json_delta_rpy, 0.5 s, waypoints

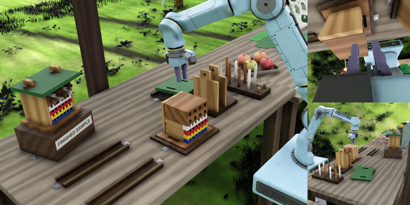R 527 169 206, -13 1 -99, 0 -100 -1, 23. Base. Camera -293 1087 771, 64 -61 -47, -71 -70 -8

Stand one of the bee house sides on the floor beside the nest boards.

{"arm": {"position": {"x": -0.7, "y": -127.4, "z": 15.0}, "rotation": {"roll": 0.2, "pitch": 16.4, "yaw": 0.4}}}
